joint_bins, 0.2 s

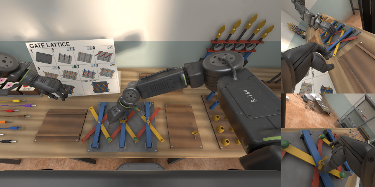R joints 83 10 -114 98 108 -35 -47, 334 110 49, 0 1 -100, -51 86 1, 52, tips 8 -4 104, 13 83 106, 5 37 63, -8 34 55, -18 33 50. L joints 98 81 -112 98 127 -69 -85, 414 362 150, 0 0 -100, 0 100 0, 20, tips 13 -23 104, 20 -56 105, 6 -56 105, -8 -34 56, -18 -33 50. Torso joints 738. Base. Head 0 55. Camera 126 3 597, 57 0 -82, 0 -100 0

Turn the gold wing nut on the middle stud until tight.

130 127 124 135 119 135 142 176 130 128 129 128 128 128 128 128 128 128 128 128 128 128 128 128 128 128 128 128 128 128 65 128 128 128 128 128 128 128 128 128 128 128 128 128 128 128 128 128 128 128 128 128
